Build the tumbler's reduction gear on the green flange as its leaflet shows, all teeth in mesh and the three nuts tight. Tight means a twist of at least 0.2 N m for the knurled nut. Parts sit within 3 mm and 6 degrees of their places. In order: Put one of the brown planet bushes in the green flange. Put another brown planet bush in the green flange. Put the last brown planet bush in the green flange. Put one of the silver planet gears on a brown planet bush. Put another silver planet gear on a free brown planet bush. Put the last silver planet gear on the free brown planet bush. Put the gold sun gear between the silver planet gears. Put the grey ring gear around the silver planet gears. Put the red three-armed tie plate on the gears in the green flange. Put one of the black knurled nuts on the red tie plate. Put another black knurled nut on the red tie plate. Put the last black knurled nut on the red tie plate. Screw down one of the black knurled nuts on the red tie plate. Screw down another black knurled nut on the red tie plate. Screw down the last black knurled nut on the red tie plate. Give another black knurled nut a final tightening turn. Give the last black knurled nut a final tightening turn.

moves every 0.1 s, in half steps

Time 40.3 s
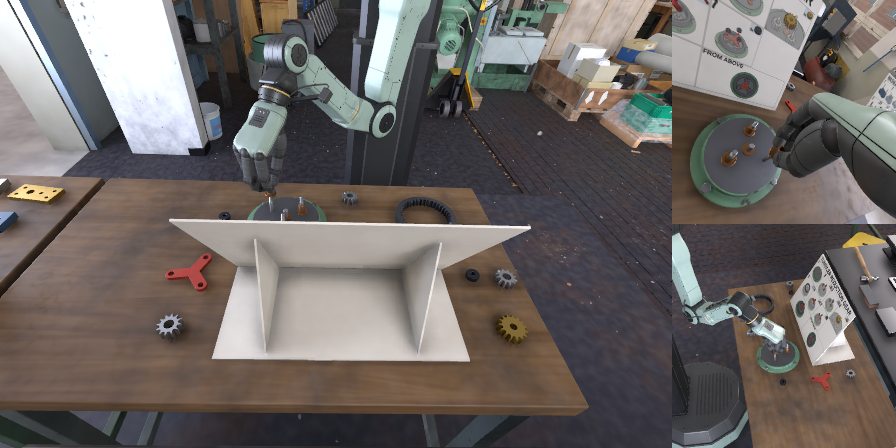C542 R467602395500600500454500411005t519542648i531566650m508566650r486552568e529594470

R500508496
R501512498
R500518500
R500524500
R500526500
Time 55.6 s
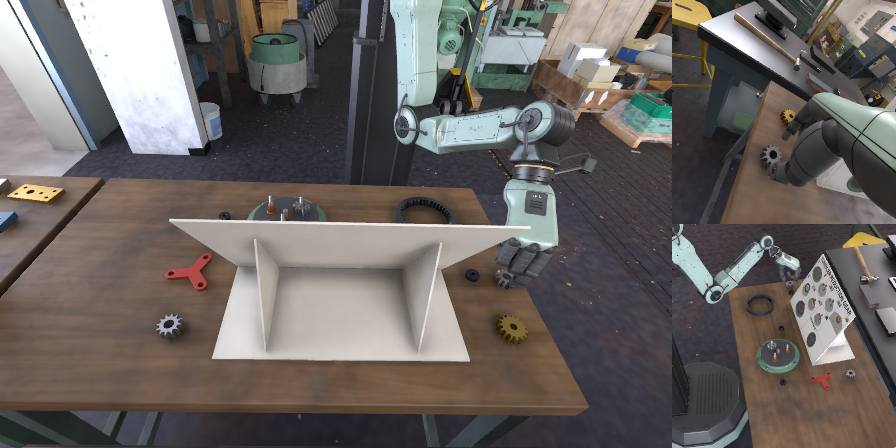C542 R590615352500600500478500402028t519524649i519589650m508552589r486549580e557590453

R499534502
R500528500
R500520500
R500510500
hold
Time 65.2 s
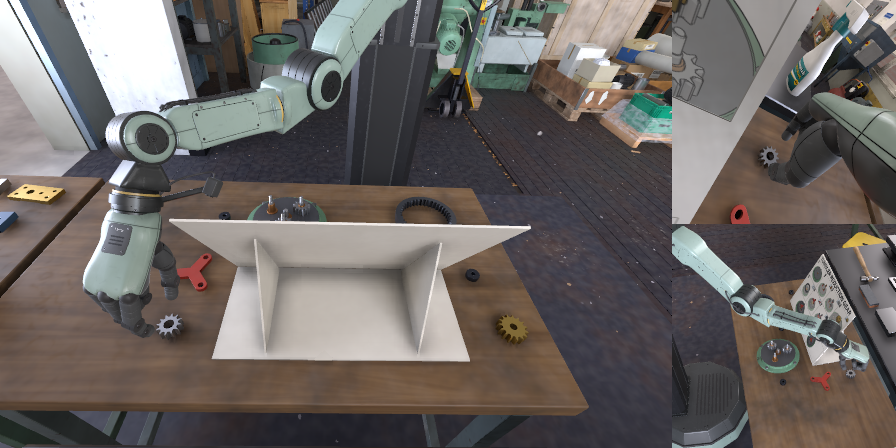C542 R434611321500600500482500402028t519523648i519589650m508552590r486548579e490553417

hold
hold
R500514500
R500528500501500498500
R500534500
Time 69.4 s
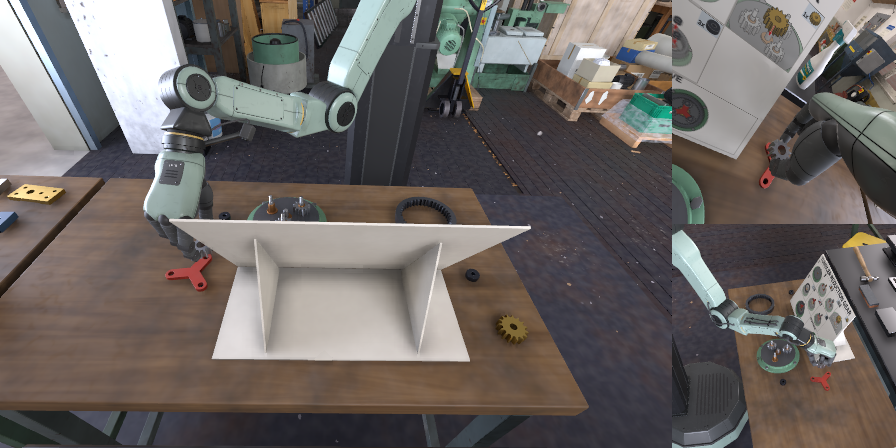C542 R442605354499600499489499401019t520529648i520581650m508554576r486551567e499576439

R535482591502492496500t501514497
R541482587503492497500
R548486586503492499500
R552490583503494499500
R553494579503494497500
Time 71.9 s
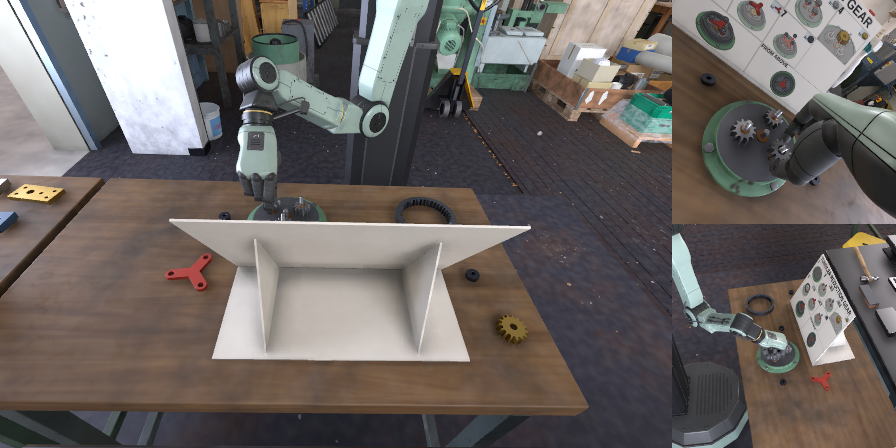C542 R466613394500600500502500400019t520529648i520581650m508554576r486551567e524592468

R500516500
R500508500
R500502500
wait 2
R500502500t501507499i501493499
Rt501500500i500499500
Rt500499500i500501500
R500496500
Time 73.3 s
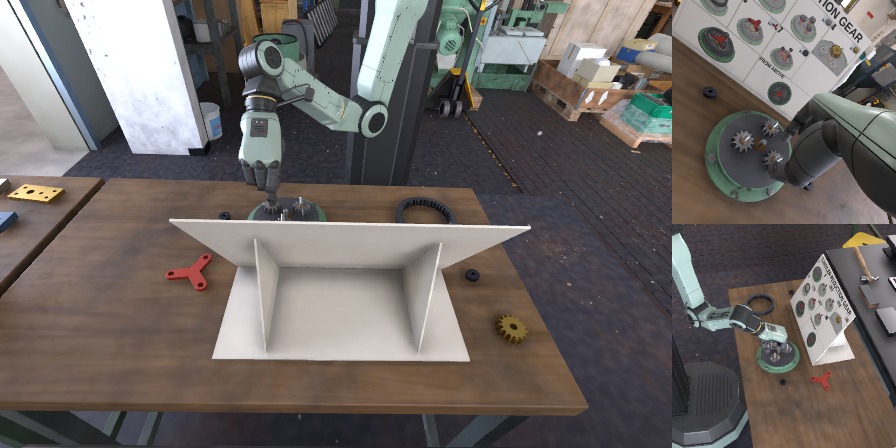C542 R470604394500600500502500400028t520524648i520587650m508553578r486550570e523592467

R590484482500504500500t499495500m500499509r500499507
R604496481500504500500t500498500m499500507r500499506
R604500481500504500500r500499505
R602502480501504498500m500500503r500499503
R602502480499504497500r500500502
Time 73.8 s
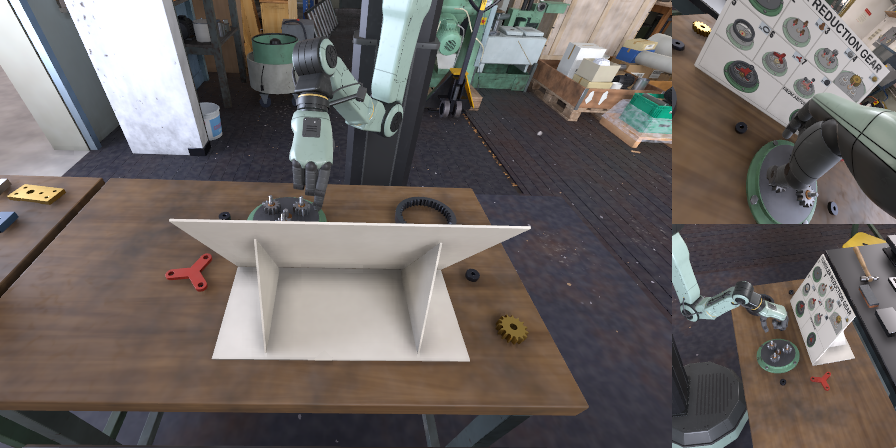C542 R497602388499600501497501400036t519518648i519594650m508552589r487548579e536594473

R602502480498504499500m500500501
R602504480498504499500
R600506480499504497500
R597506481
R595506482499502497500
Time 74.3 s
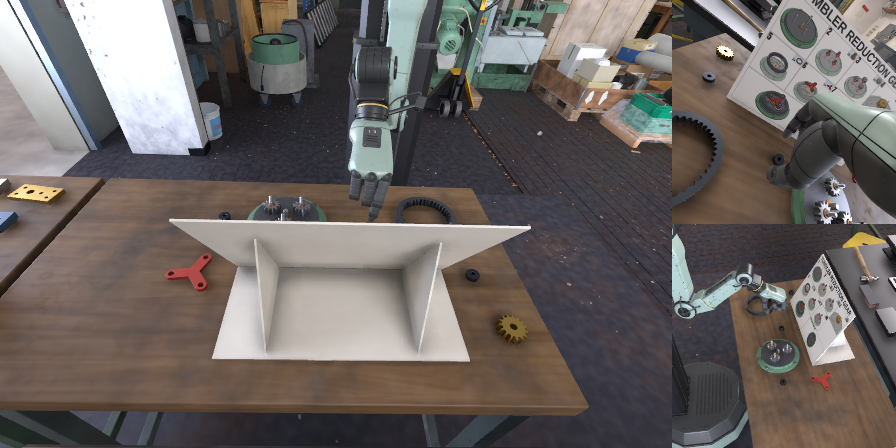C542 R525603383500600501494501400035t520518648i519594650m508552589r487549580e542595480

R592508483498504499500
R593508481498504499500
R596508480499504497500
R598510479
R599510477501502498500
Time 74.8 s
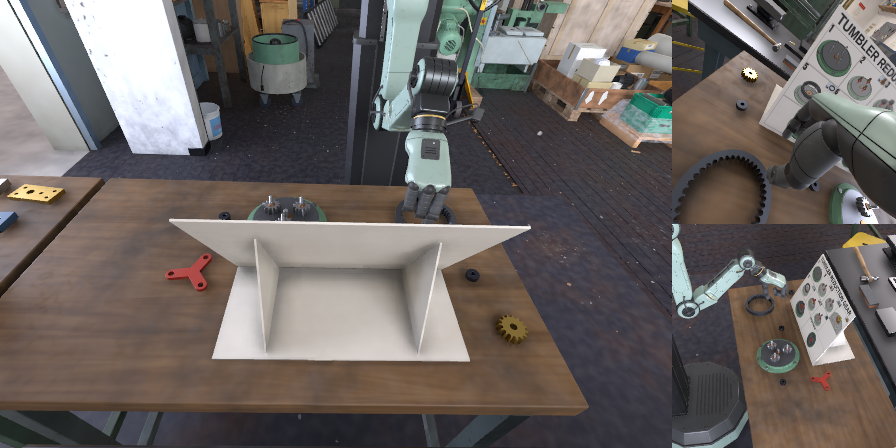C542 R552605377500600500490500401035t520518648i519594650m508552589r487549580e543595479

R594508464501504498500
R587508450498504499500
R572510433498504499500
R553510416
R536508405501504498500
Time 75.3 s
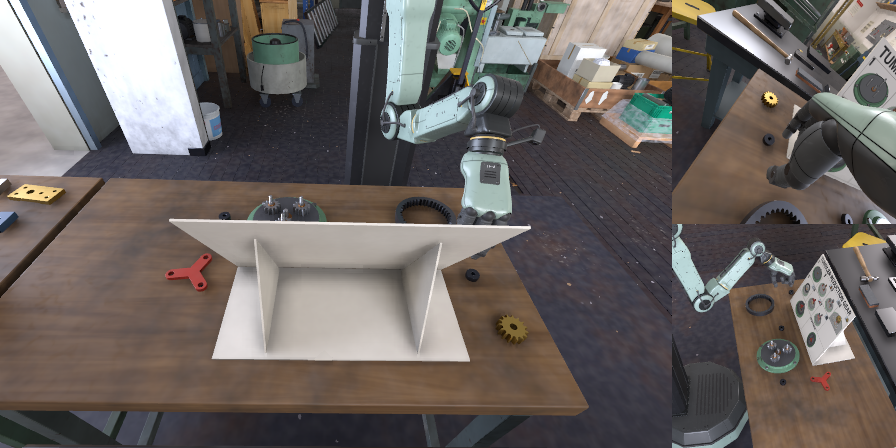C542 R574608361499600500486500401035t520518648i519594650m508552589r487549580e549593462

R525508400
R519508399498504499500
R514506402496504498500
R513504410496504498500
R510506421
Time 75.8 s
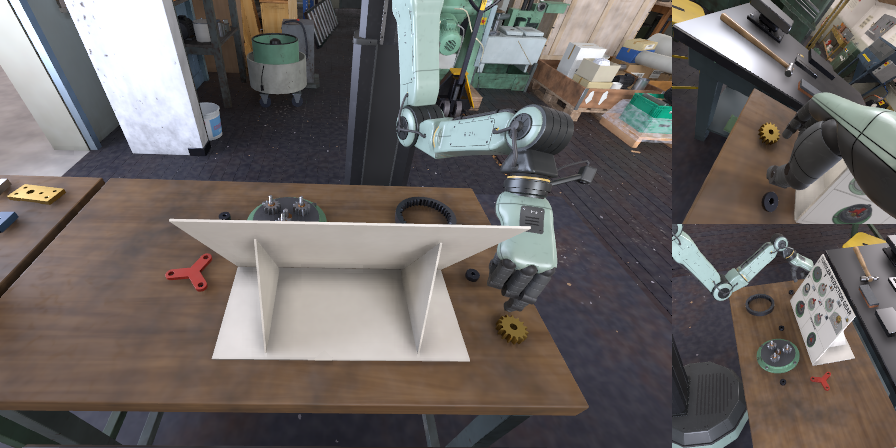C542 R580610335500600501482501402035t520518648i519594650m508552590r487549580e556586440

R507504438498502499500
R504502454498502499500
R501502472
R498500488
hold
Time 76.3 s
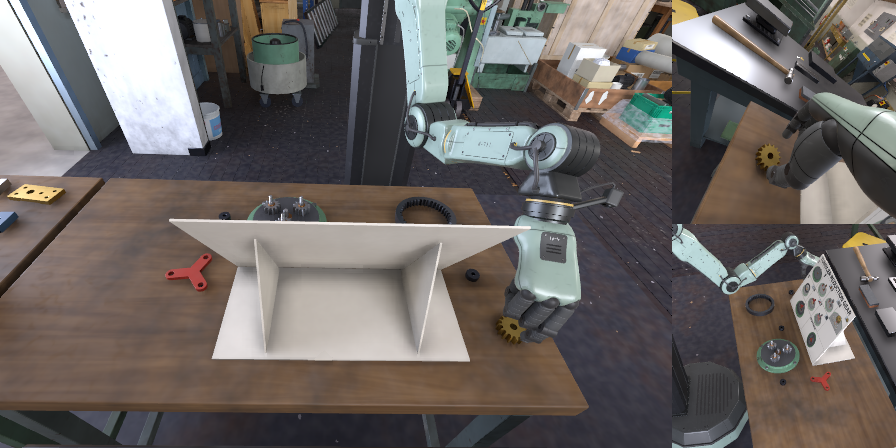C542 R582611324500600501481501402035t520518648i519594650m508552590r487549580e558581432

hold
hold
hold
R497514501
R497528503500502500500
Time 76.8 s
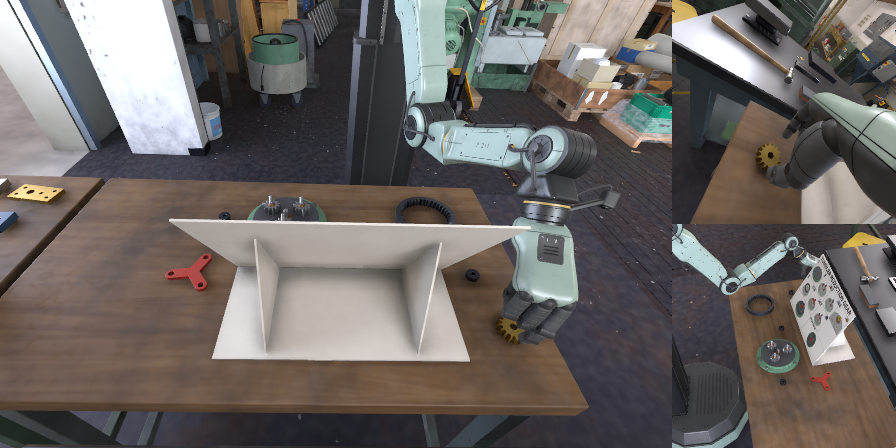C542 R581613324500600500480500402035t520518648i519594650m508552589r487549580e558581432

R498536504
R500534500
R500528500
R499522502
R499512502
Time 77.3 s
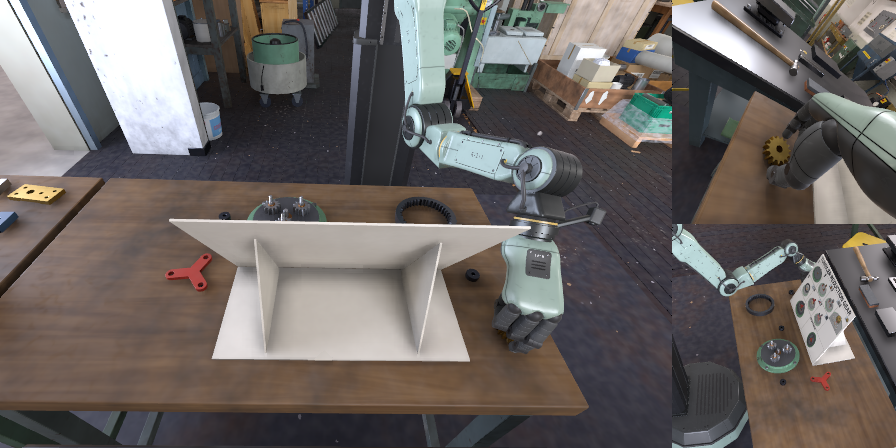C542 R581621324500600500480500402035t520518648i519594650m508552589r487549580e557583434

R500502500
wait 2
Rt500502500i500497499
Rt500505500i500494499
R502500501i500495500
Rt500504500i500496500
Rt500503500i500496500
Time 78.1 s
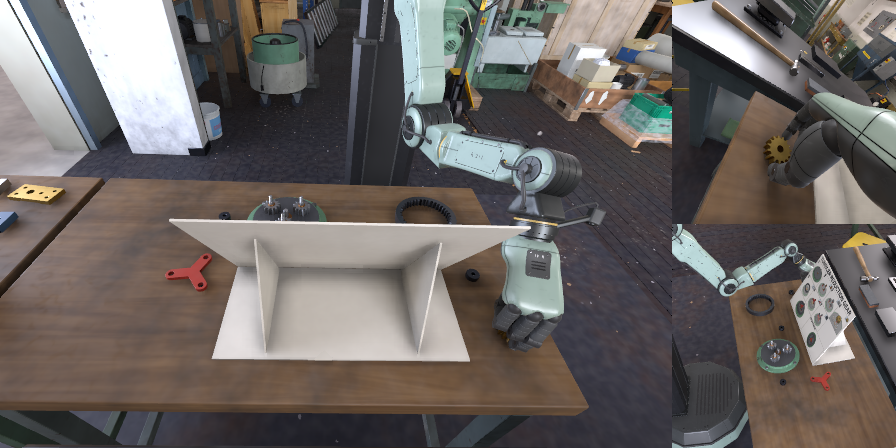C542 R582621324500600500480500402028t520523648i520589650m508552589r487549580e557583435

Rt500503500i500495500
Rt500504500i500501500
R500500500i501495499
Rt501515497i502484497m500500497r500500497
Rt502525494i504473494m500500496r500500496
Rt502528493i504472493
Rt502529492i504472492m500500496r500500497
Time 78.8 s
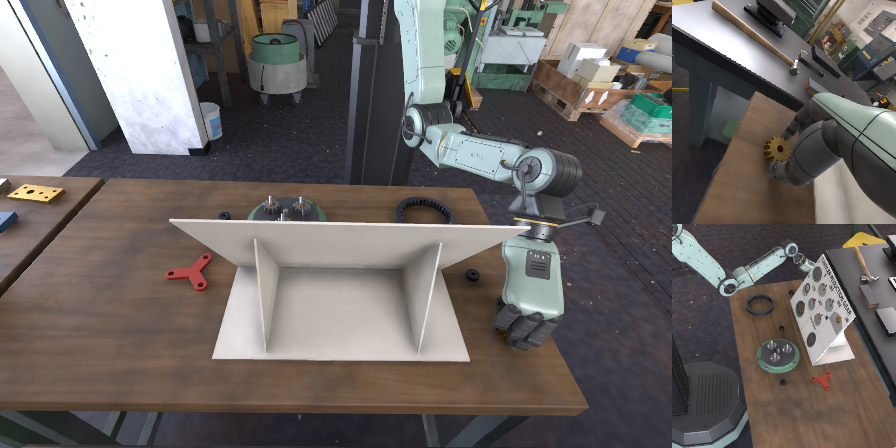C542 R582621324500600500480500402024t520526648i520585650m508552586r487549576e557583435

Rm500500496r500500497
Rt503529492i504472492r500500497
Rm500500496r500501497
Rm500500496r500501497
hold
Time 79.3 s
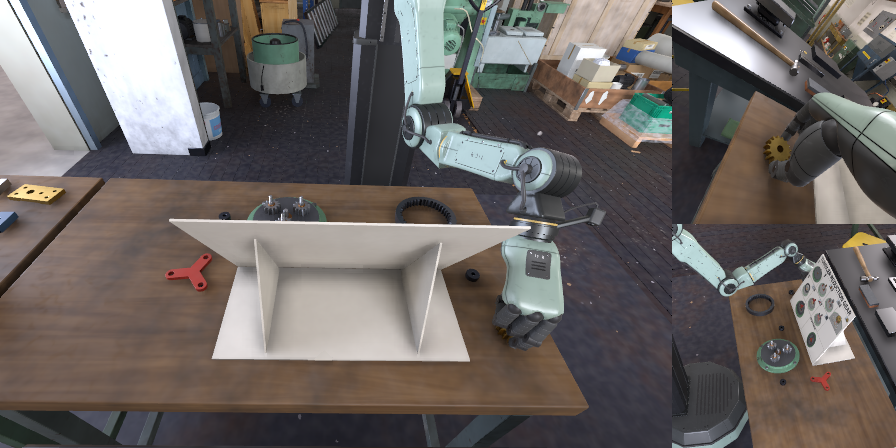C542 R582621324500600500480500402023t520526648i520585650m508552580r487549572e557583435

Rm500500497r500501497
hold
R500496500m500501498r500501497
R500478500
R500456504499502502500
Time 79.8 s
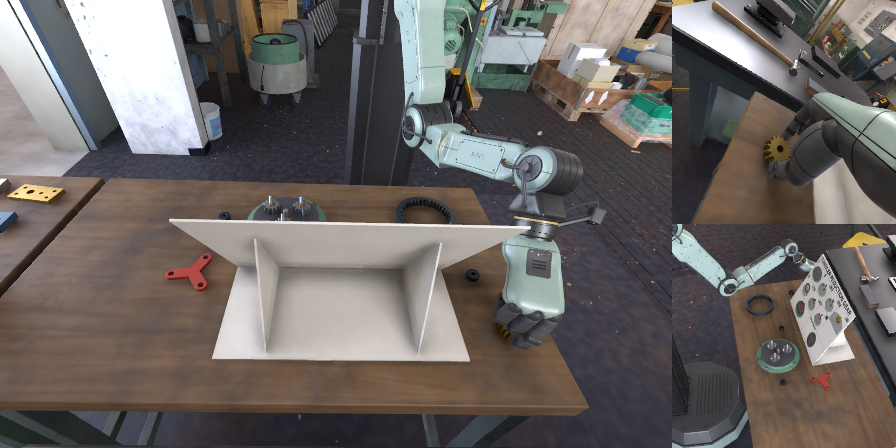C542 R582620324500600500480500402024t520526648i520585650m508553576r486551568e558583434

R495452533
R491458566500504500500
R487470590500506500500
R485480602500506500500
R484488604503506499500
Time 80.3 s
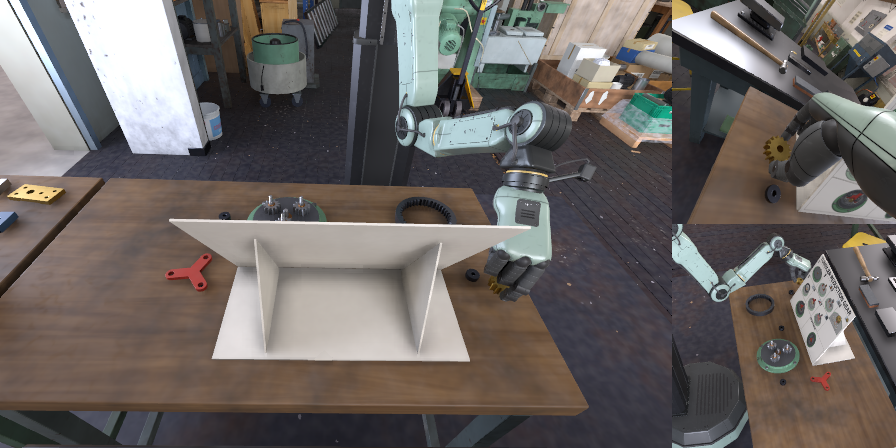C542 R579610343500600498476498403024t520526648i520585650m508553576r486551567e555589447

R482490603503506499500
R474488602502506501500
R463488597504506502500
R440488583504506502500
R422488567502506501500
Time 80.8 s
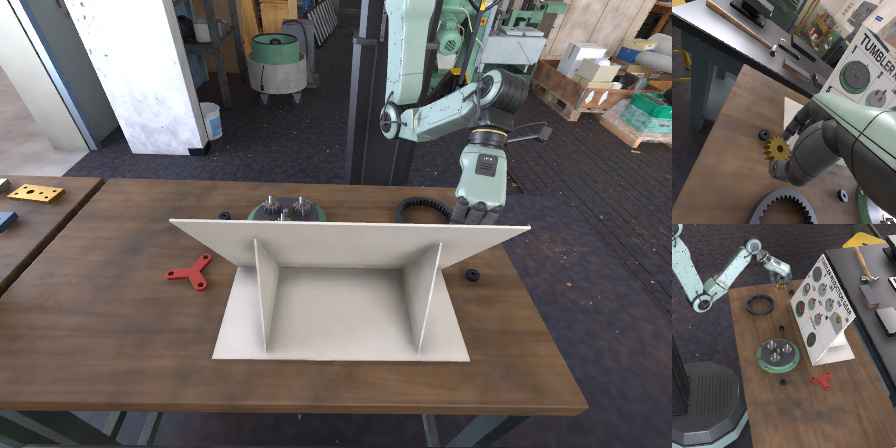C542 R569606369500600499470499405024t520526648i520585650m508553576r486551567e547594468

R409488546502506501500
R398488530502506501500
R396488521502508501500
R394488518502508501500
R394488518501506503500
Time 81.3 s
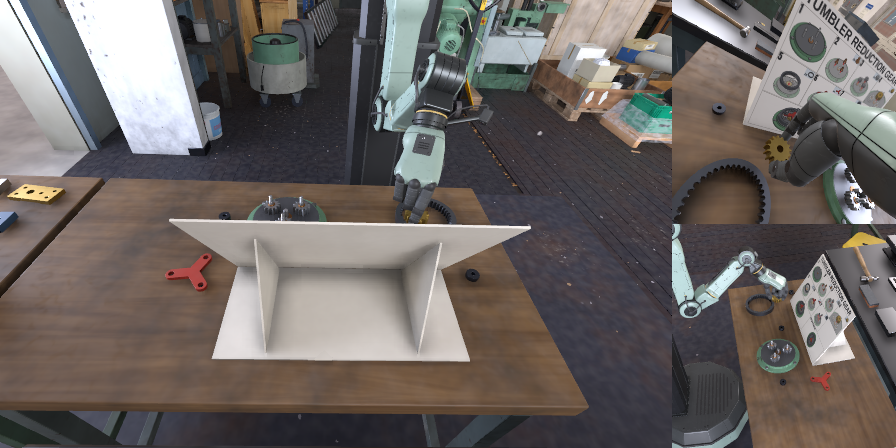C542 R542603378501600499464500407024t520526648i520585650m508553576r486551567e543595479

R394488518501506503500
R394490518501508503500
R396492519499508502500
R396494519499506502500
R394496518501506503500t504529492m500501499r500501500
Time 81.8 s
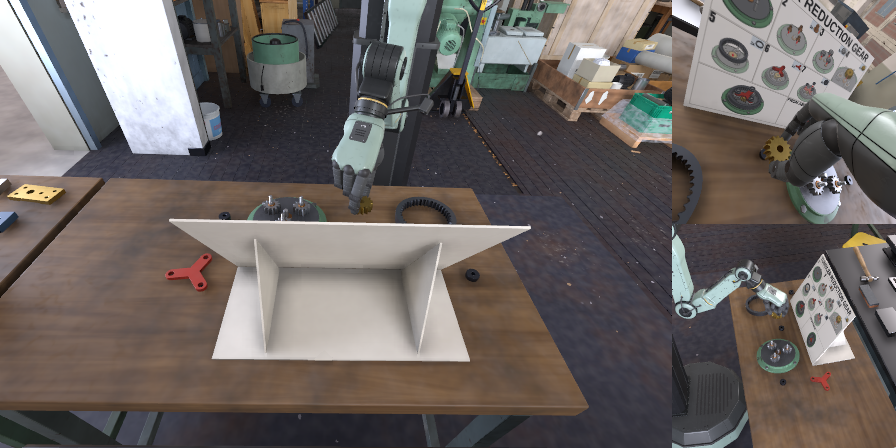C542 R513601384501600499459500409024t520526648i520585650m508553576r486551567e542595479

R394496518501508503500
R394498518
R397500517501506503500
R402502517501508503500
R415508516499506502500
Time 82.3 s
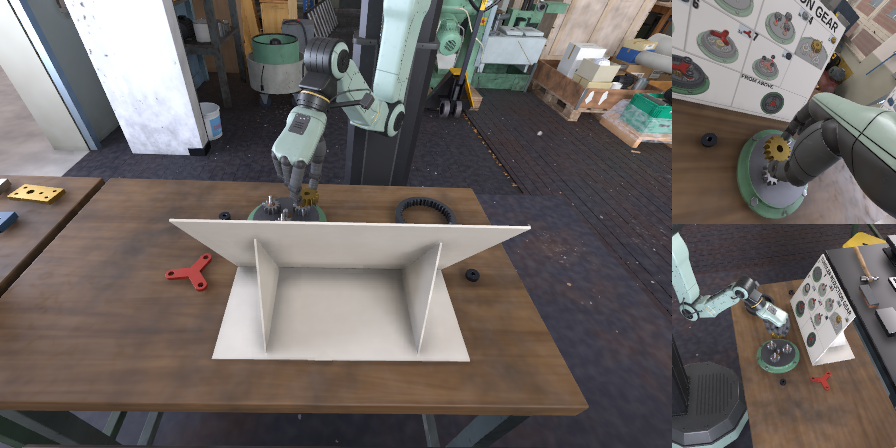C542 R484601389500600500453500411024t521526648i520585650m508554575r486552567e536594472

R432514512499504502500
R460524507
R488530503502502501500
R502520501
hold
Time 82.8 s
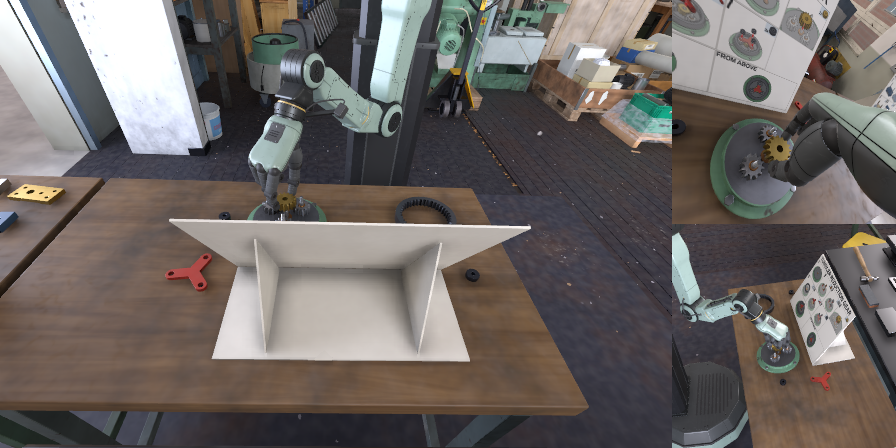C542 R475607390500600500452500412024t521526648i520585650m508554575r486552567e535594472

hold
hold
R498508499499502502500
R496516498
R498516499
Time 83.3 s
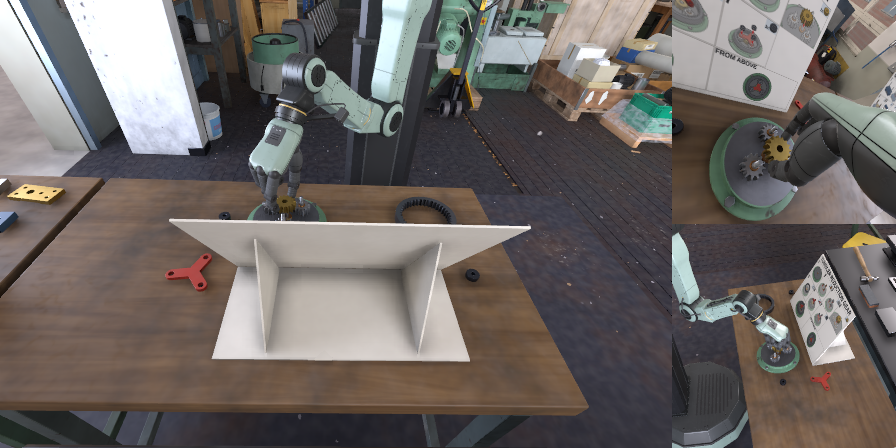C542 R474609390499600500451500413024t521526648i520585650m508554575r486552567e536594473

R500510500
R500506500
R500504500
R500504500
R500506500
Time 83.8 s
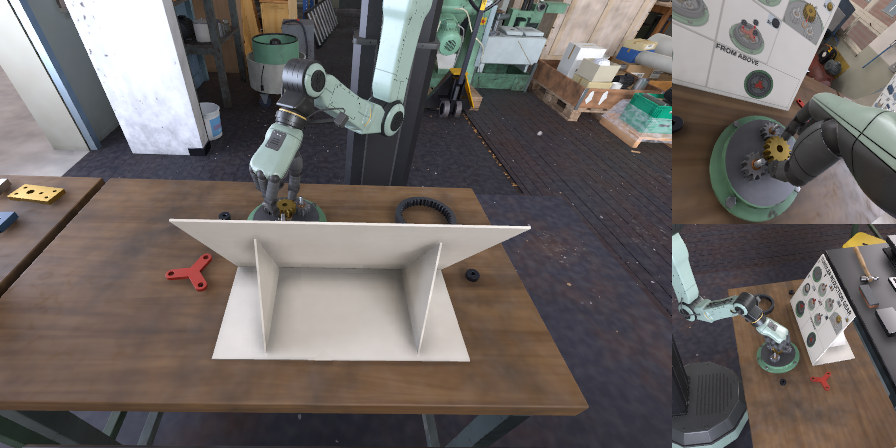C542 R474611390499600500451500413024t521526649i520585650m508554575r486552567e536595474

hold
hold
hold
R500500500t501515497i501486497
Rt499500500i500499500
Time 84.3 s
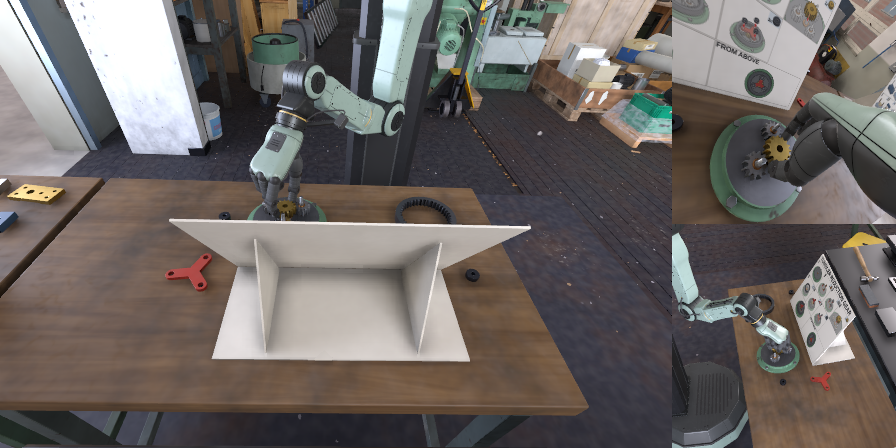C542 R474612390499600500451500413025t521526649i520585650m508554575r486552567e537595475

R498500499t500499500i500501500
hold
R500498500t500500499i500501500
R502496501t500498500i500502500m500499502r500499502
R502484501t499498500m500499507r500498506
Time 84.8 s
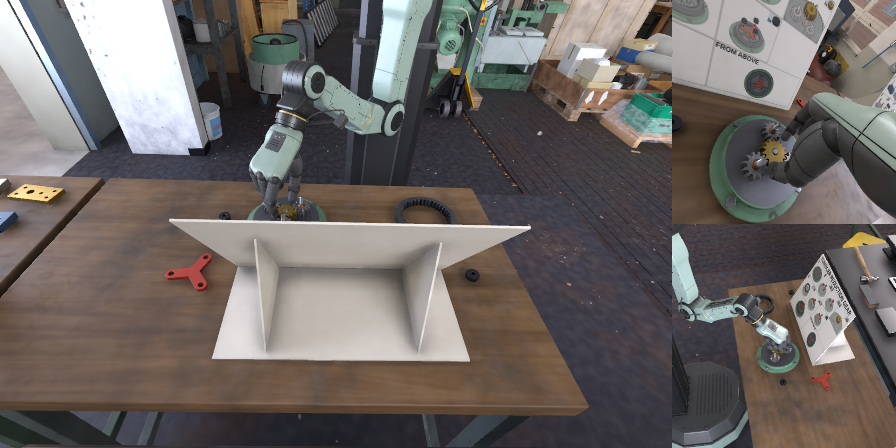C542 R474611390499600500451500413028t521524648i520587650m508554576r486552568e537595474

R500468500t499499500r500497508
R500458500t499500500m500500507r500498508
R500456500i499500500m500500507r500499506
R500472500m500499506r500500504
Rm500500503
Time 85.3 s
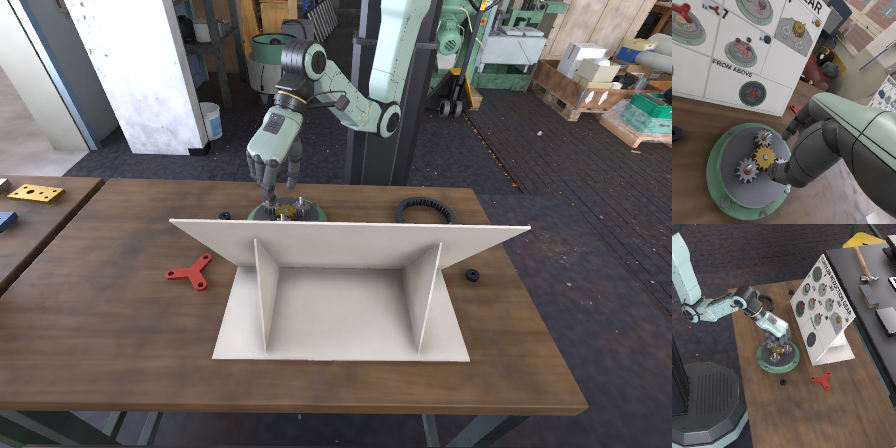C542 R474602390499600500451499413029t520523648i519589650m508553587r487548578e533594471

Rm500500502
R500498500m500500502r500500501
Ri500501500
R500500500t499493501i500511499m500501505r500500502
Rt498473501i500527497m498516528r499501515
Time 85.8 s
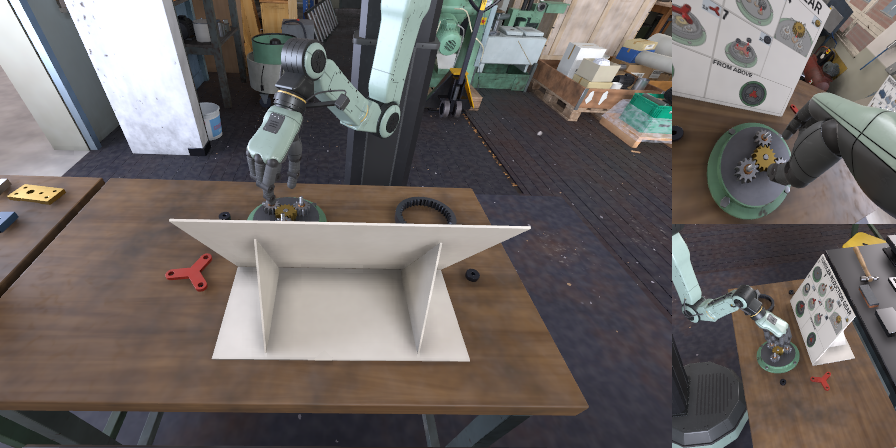C542 R474602390499600500451500413035t519520649i519595650m508553592r487548581e533594470

Rt497450491i504551485m496556545r497530547
Rt500444479i507551480m497587535r495582550
Rt502462480i507534484m499587509r497602526
Rt500480485i505518489r500578498
Rt501494493i502508494m501522492r502530490
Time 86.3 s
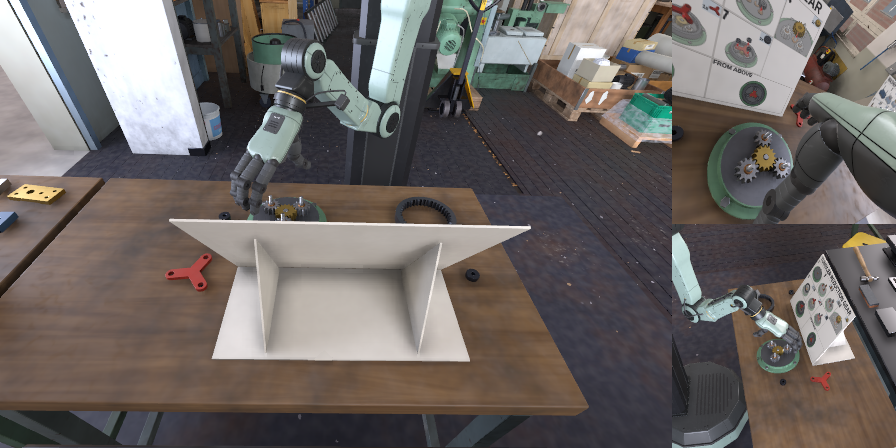C542 R474602390499600500451500413115t519459629i527652629m505652628r483649627e533594470

Rt500496496r501511493
Rt501498497m500502499
R506500501t500505503i500497503m500498502r500501501
R525500502500502500500t500505503i500495505m500495505r500497504
R549500503500506500500t500505504
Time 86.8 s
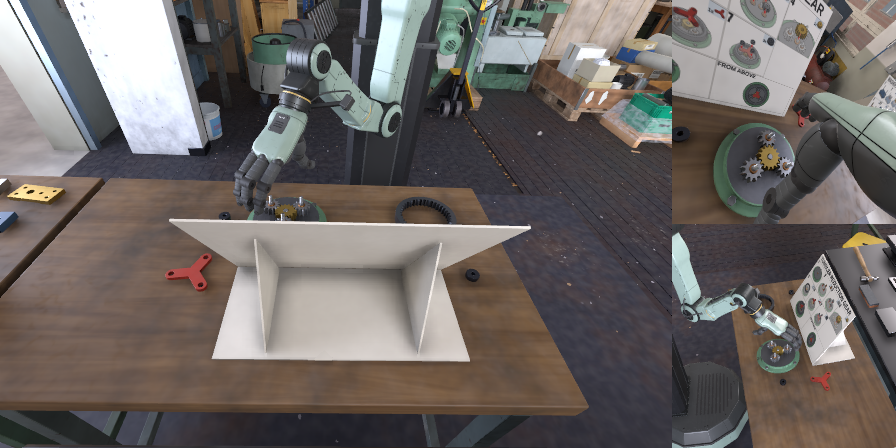C542 R478602390499600500450500414115t520461629i527651630m505652630r484652626e534594471

R572500505500508500500t500504505i500495505m500495505r500495505
R589502505501508498500t500503505i500495505m500495505r500495505
R595504506501508498500t500504505
R595506506498508499500t500503501i500497501m500499500
R593508507498508499500t500499500i500499501m500499501
